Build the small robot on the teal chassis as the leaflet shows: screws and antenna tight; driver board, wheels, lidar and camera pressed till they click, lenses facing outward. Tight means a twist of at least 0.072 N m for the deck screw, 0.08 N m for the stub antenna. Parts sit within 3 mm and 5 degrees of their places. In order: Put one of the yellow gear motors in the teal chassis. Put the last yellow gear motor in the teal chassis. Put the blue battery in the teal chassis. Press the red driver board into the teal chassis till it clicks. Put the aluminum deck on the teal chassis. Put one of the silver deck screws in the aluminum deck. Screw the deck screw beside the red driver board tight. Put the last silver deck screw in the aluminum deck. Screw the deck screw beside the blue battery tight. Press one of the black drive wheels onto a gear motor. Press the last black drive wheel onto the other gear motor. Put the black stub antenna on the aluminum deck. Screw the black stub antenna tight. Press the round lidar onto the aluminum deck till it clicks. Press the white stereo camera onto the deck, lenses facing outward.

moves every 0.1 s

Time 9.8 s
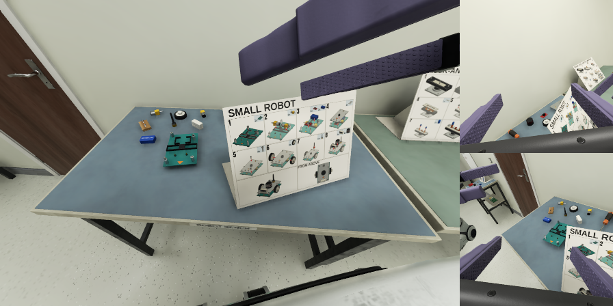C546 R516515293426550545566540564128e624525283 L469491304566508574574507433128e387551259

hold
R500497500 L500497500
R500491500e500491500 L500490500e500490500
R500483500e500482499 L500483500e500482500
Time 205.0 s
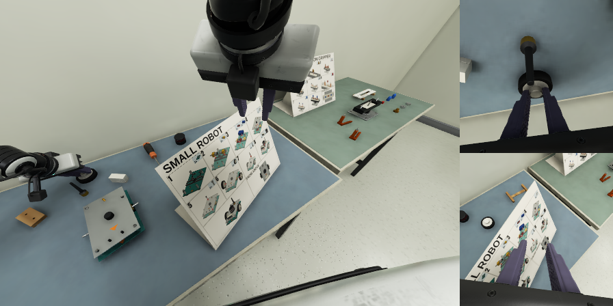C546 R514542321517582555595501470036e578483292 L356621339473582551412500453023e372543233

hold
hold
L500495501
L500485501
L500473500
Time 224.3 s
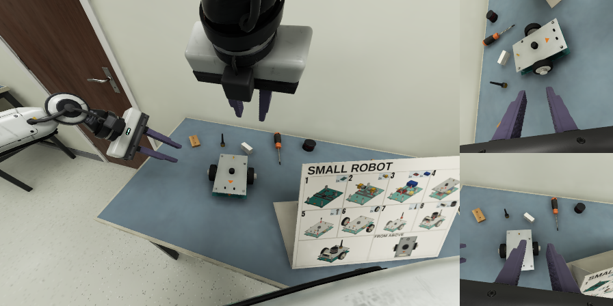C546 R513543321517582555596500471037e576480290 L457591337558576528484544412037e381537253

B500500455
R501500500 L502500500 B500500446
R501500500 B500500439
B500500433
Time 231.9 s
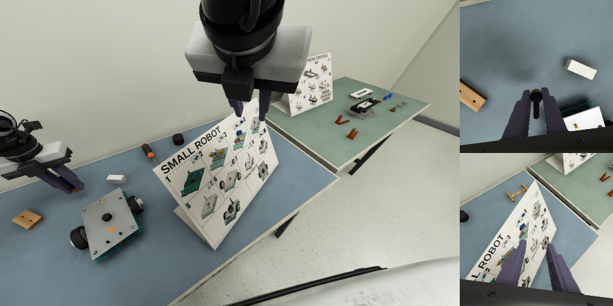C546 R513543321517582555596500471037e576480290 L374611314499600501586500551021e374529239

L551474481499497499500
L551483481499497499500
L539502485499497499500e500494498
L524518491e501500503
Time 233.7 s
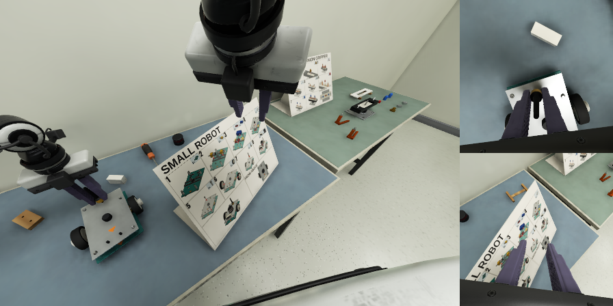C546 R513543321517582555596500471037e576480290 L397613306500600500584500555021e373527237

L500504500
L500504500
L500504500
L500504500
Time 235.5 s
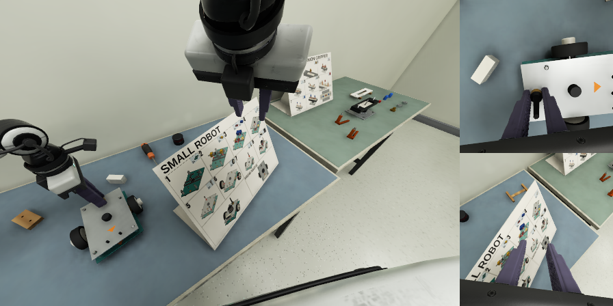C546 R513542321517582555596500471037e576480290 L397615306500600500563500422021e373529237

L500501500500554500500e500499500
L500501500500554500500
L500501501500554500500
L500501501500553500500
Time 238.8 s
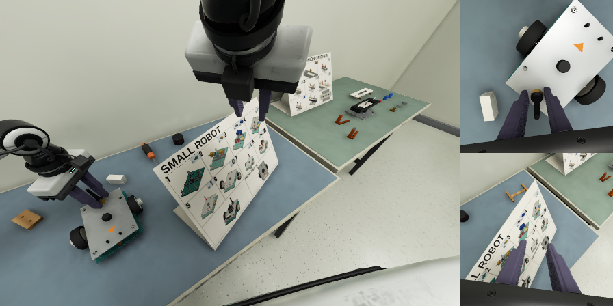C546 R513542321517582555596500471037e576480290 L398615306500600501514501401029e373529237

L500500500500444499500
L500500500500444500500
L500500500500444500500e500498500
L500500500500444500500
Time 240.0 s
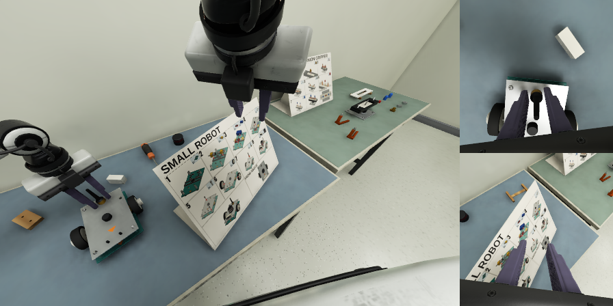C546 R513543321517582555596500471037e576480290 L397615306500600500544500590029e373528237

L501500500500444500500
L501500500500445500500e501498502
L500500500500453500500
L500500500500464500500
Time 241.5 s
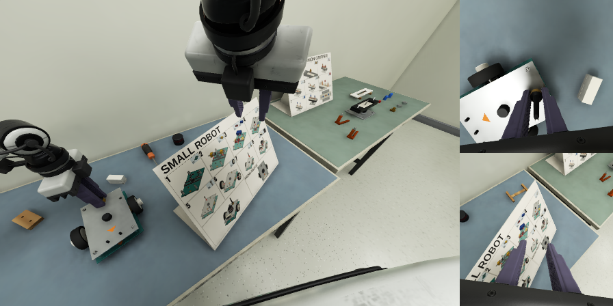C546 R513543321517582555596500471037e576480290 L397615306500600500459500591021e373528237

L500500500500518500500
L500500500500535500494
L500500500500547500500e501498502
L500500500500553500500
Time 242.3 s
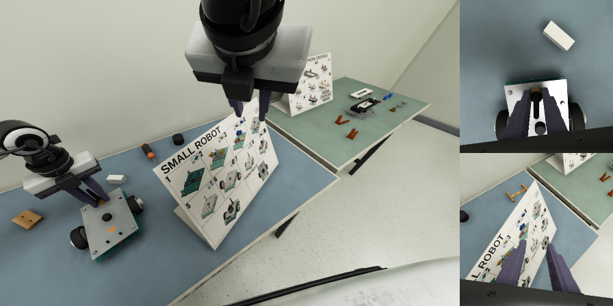C546 R513543321517582555596500471037e576480290 L398615305500600500578500563021e373529237

L500500500500556500500
L500500500500556500500
L500500500500555500500e500500500
L500500500500555500500
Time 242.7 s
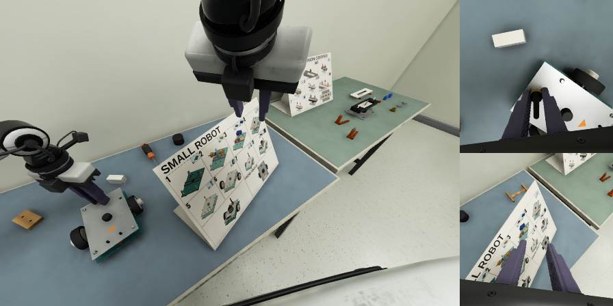C546 R513543321517582555596500471037e576480290 L397615305500600500599500483021e373529237

L500500500500556500500
L500500500500556500500e500499500
L500500500500556500500
L500500500500556500500
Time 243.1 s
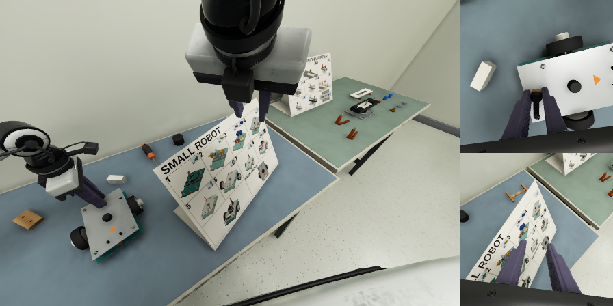C546 R513543321517582555596500471037e576480290 L397616305500600500553500415021e373530237

L500500500500556500500
L500500500500556500500e500498499
L500500500500555500500
L500500500500555500500
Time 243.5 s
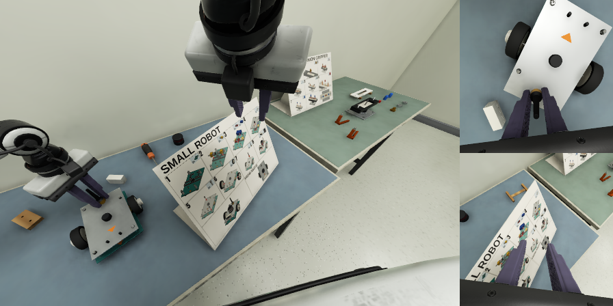C546 R513542321517582555596500471037e576480290 L397615306500600500471500404021e373529237

L500500500500556500500
L500500500500556500500
L500500500500556500500e500499500
L500500500500554500500
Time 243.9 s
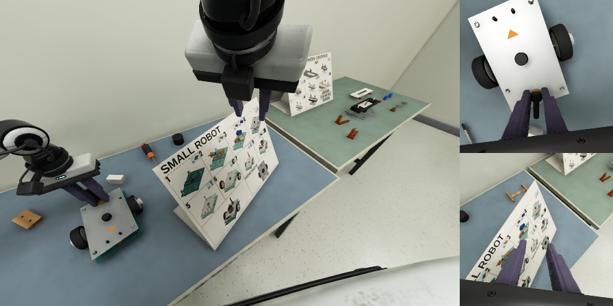C546 R513542321517582555596500471037e576480290 L397615306500600500414500449021e373530237

L500500500500547500500
L500500500500537500500
L500500500500521500500
hold
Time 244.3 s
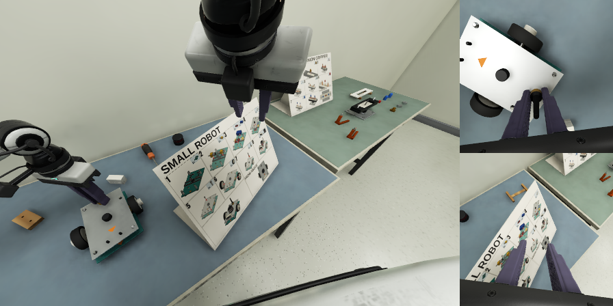C546 R513543321517582555596500471037e576480290 L397616306500600500401500512021e373530237

hold
L499500500500500500510
L499500500500500500508
hold
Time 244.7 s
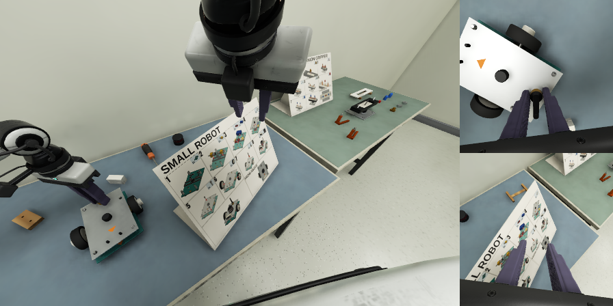C546 R513543321517582555596500471037e576480290 L397616306500600500401500513031e372530237

hold
L501500500500497500500
L501500500500482500500
L500500500500465500500e500496499
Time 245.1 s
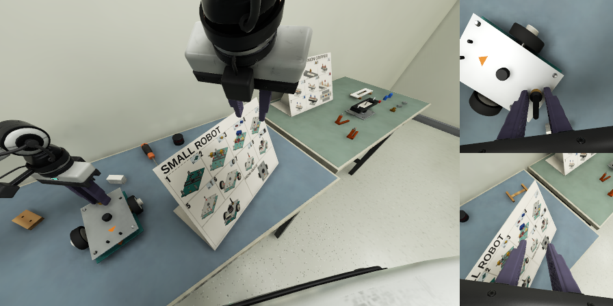C546 R513543321517582555596500471037e576480290 L397616306500600500400500507029e372531237

L500500500500453500500
L500500500500447500500
L500500500500445500500
L500500500500444500500e500499500
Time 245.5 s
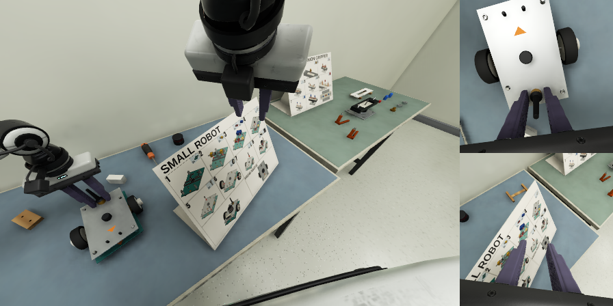C546 R513542321517582555596500471037e576480290 L397615306500600500427500431029e373530237

L500500500500444500500
L500500500500444500500
L500500499500444500500e500497499
L500500500500445500500
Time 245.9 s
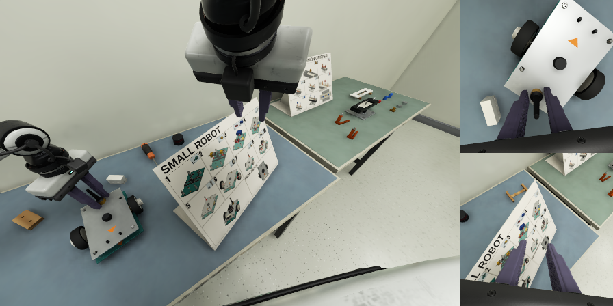C546 R513543321517582555596500471037e576480290 L397616306500600500494500400029e373529237

L500499501501445500500
L500500500500444500500
L500500499500444500500
L500500500500444500500e500498500
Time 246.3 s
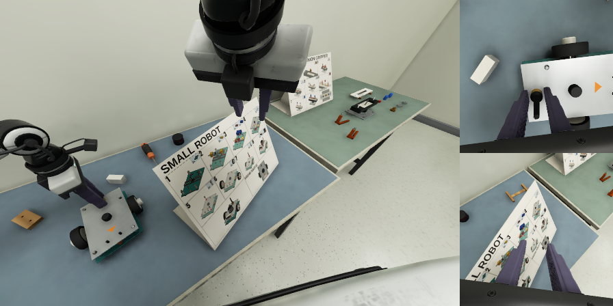C546 R513542321517582555596500471037e576480290 L397615306500600500570500429029e373529237

L500500500500444500500
L500500500500444500500
L500500500500445500500e500497499
L500500500501445500500
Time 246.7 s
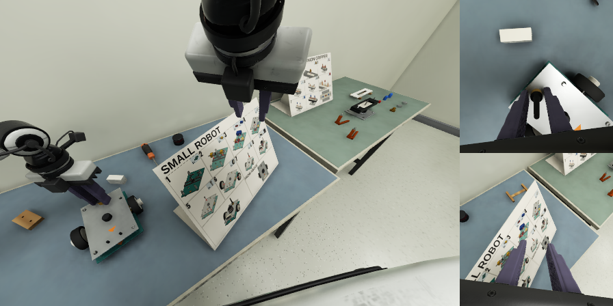C546 R513543321517582555596500471037e576480290 L397616305500600500600500506029e373529237

L500500500500444500500
L500500500500444500500
L500500500500444500500e501497502
L500500500500444500500
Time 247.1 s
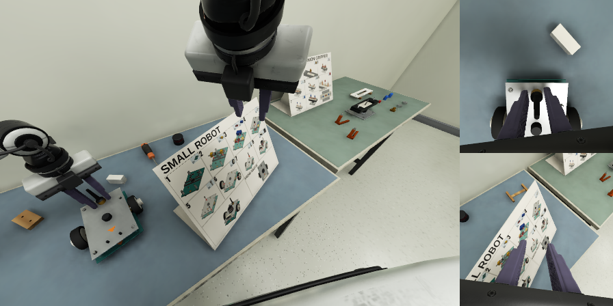C546 R513542321517582555596500471037e576480290 L397615305500600500553500585029e373528237

L500499501500445500500
L500500500500446500500
L500500500500453500500
L500500500500463500500
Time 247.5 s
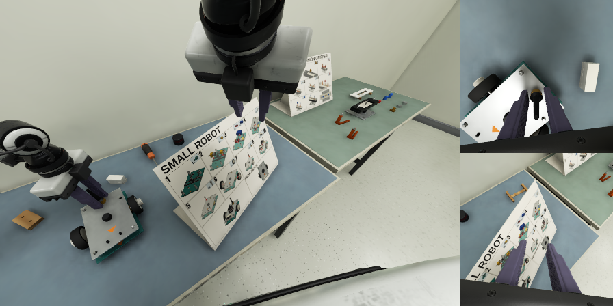C546 R513543321517582555596500471037e576480290 L397615306500600500476500597029e373528237

L500500500500479500500
Le501495501
hold
hold
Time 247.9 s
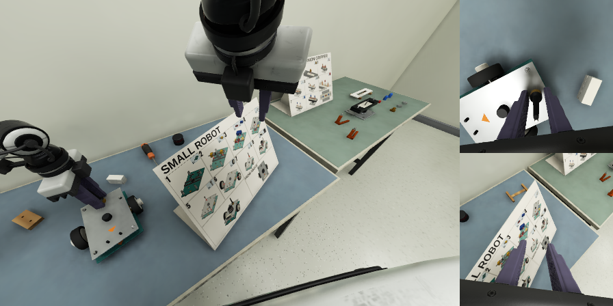C546 R513543321517582555596500471037e576480290 L397615306500600500459500591029e373527237

L500500499499500500494
hold
hold
hold
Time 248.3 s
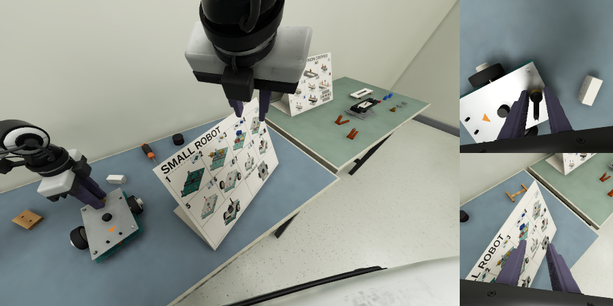C546 R513543321517582555596500471037e576480290 L397615305500600499459501591029e373527238

hold
L500501500500500500494
hold
hold
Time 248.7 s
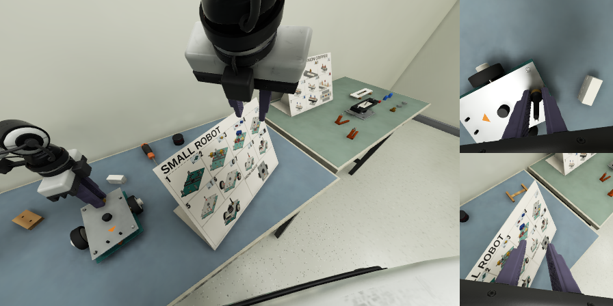C546 R513543321517582555596500471037e576480290 L397615305500600499459500591020e373527238

L500501500500503500500
L500501500500519500494
L500501500500536500500
L500501500500547500500
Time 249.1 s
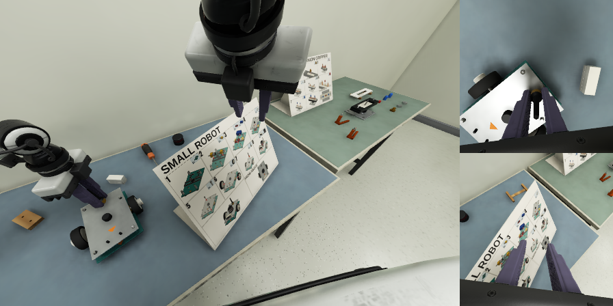C546 R513543321517582555596500471037e576480290 L397615306500600499486501599020e373528238

L501501500500553500500
L501501500500555500500
L501501500500556500500e500500500
L501501500500556500500
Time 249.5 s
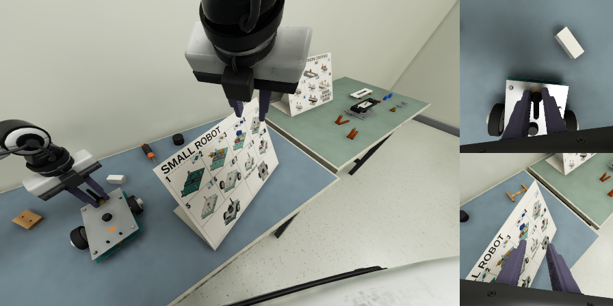C546 R513543321517582555596500471037e576480290 L397615306499600500563501578020e373528238

L501501499500556500500
L501501499500556499500
L500501499499556500500e500500500
L500501499499555500500
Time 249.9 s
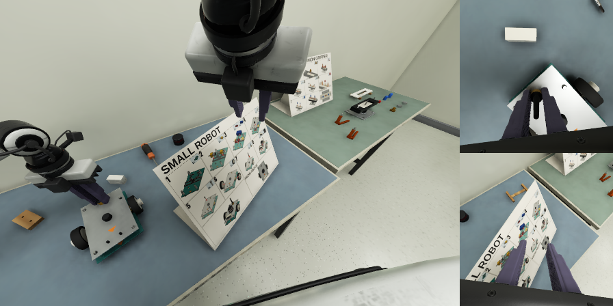C546 R513543321517582555596500471037e576480290 L397615306499600500600501504020e373529237

L500501499500555500500
L500501499500556500500e500500500
L500501499499556500500
L500501499499556500500
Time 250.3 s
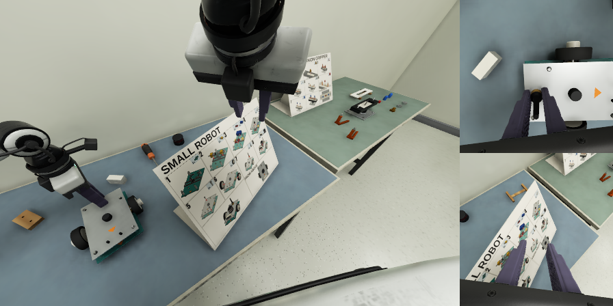C546 R513543321517582555596500471037e576480290 L397616306500600501569501428020e373529237

L500501499500556500500
L499501499500555500500e500500500
L499501499499555500500
L499501499499556500500
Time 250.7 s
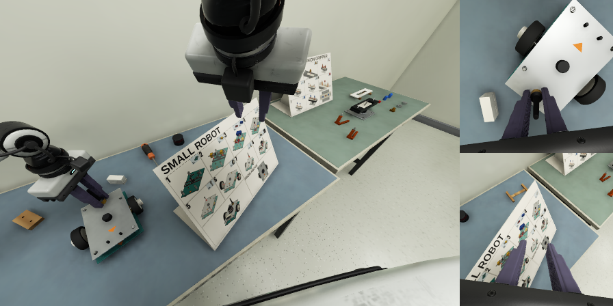C546 R513543321517582555596500471037e576480290 L397616306500600501492501400020e372530237

L499501499500556500500
L499501499500556500500e501499502
L499501500500556501500
L499501500500556501500
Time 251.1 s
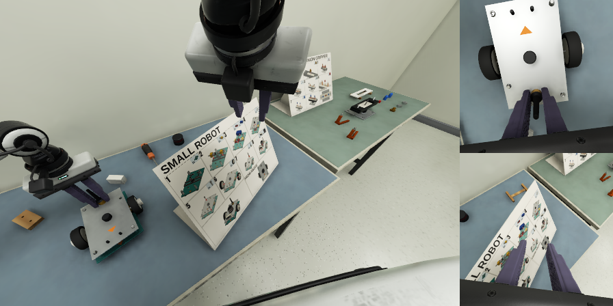C546 R513543321517582555596500471037e576480290 L397615305501600500426501432020e372530237

L499501500500554500500
L499501500500547500500e501498502
L499501500500537501500
L499501500500521501500
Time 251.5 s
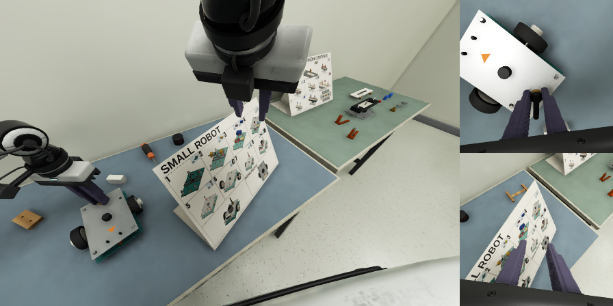C546 R513542321517582555596500471037e576480290 L397615305501600500400501507020e372529237

hold
hold
L500501500500499500510
L500501500500499500509
hold
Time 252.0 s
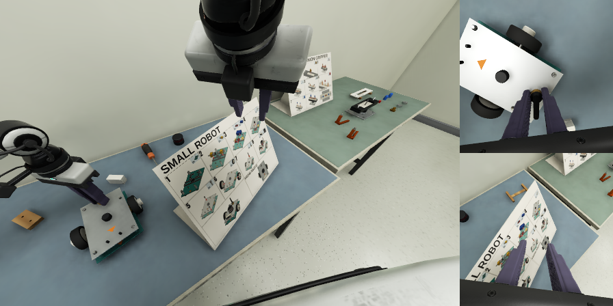C546 R513542321517582555596500471037e576480290 L397615305501600500401501513020e372530237

hold
L500500501500497500500
L500499501500482500500
L500499501500465500500
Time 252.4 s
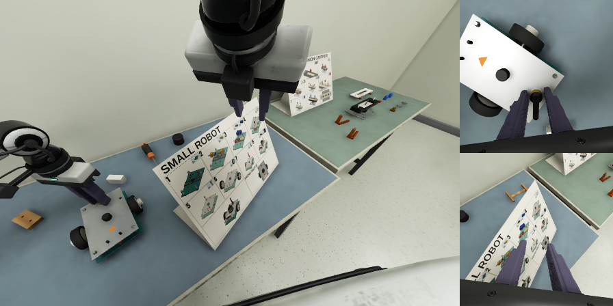C546 R513542321517582555596500471037e576480290 L397616305500600500400500501029e373530237

L500500500500453500500
L500500500500446500500
L500500500500444500500e500496499
L500500500500444500500
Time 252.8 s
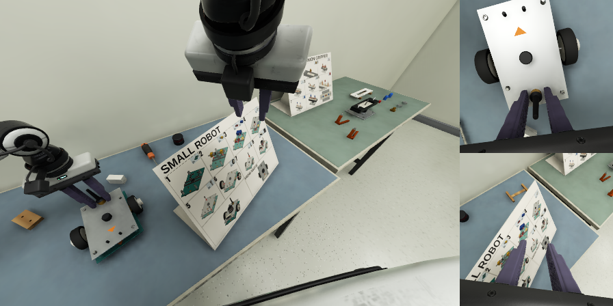C546 R513542321517582555596500471037e576480290 L397615305500600500428500431029e373529237

L501499500500444500500
L501500500500444500500
L500500500500445500500
L499500500500445500500e500498500
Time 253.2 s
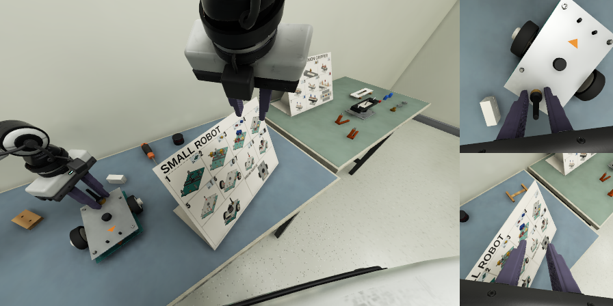C546 R513542321517582555596500471037e576480290 L398615305500600500504500400029e373529237

L499500500500444500500
L500500501501444500500
L500500500500444500500
L500500500500444500500e500496499
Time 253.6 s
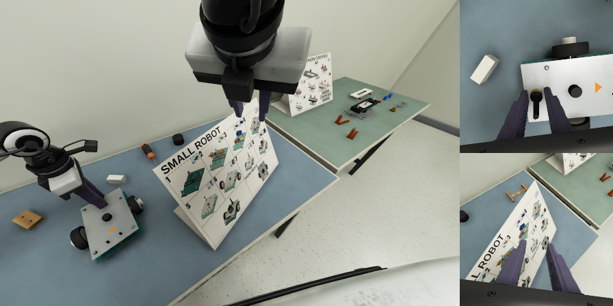C546 R513543321517582555596500471037e576480290 L397616305500600500578500437029e372530237

L500500500500444500500
L500500500500444500500
L500500500500444500500
L500500500500444500500
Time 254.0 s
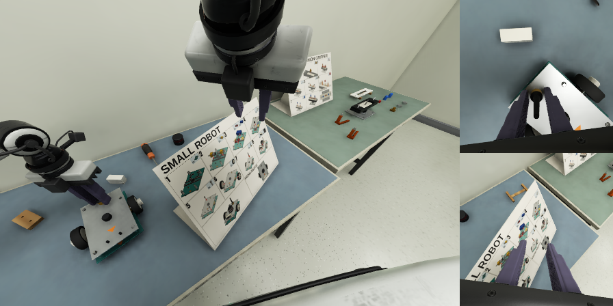C546 R513542321517582555596500471037e576480290 L397615305500600500598500518029e373529237

L500500500500444500500e501497502
L500500500500444500500
L500500500500445500500
L500501500500445500500
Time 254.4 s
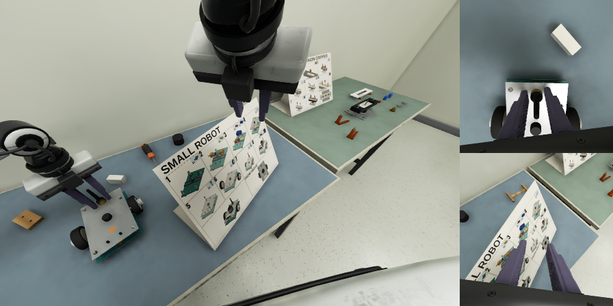C546 R513543321517582555596500471037e576480290 L397616305500600500552500585029e373529237

L500500500500444500500e501498502
L500500500500444500500
L501500500500444500500
L500500500500446500500
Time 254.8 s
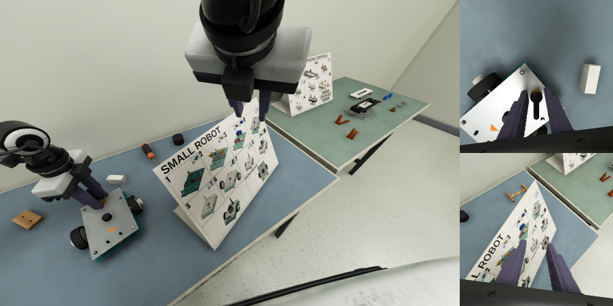C546 R513543321517582555596500471037e576480290 L397616305500600500470500595029e373528237

L500500500500453500500e501498502
L500500500500463500500
L500499500500479500500
hold
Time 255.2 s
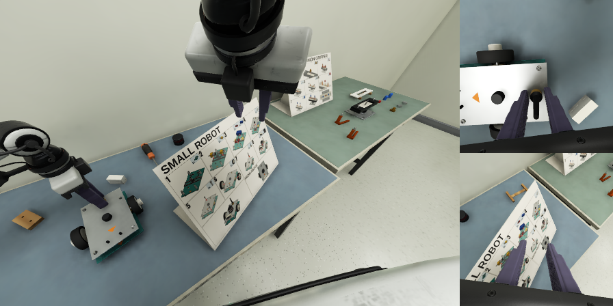C546 R513543321517582555596500471037e576480290 L397616305500600500424500565029e373528237

hold
L500500500499500500494
hold
hold
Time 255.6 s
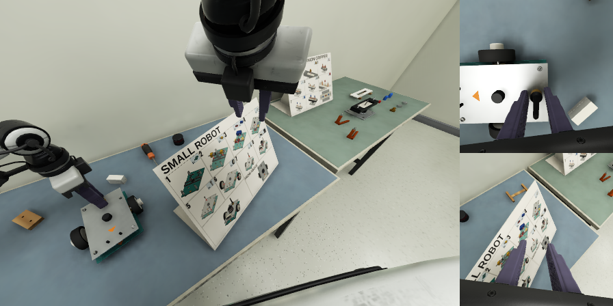C546 R513543321517582555596500471037e576480290 L397616305500600499424501565029e373528238

L500500500501501500494
hold
L500500500500500500494
hold
hold
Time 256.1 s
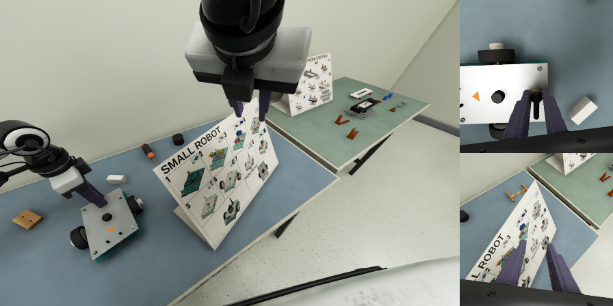C546 R513543321517582555596500471037e576480290 L397616305500600500424500565021e373528237

L500500500500503500500
L500500500500518500500
L500500500500535500500
L500501500500547500500
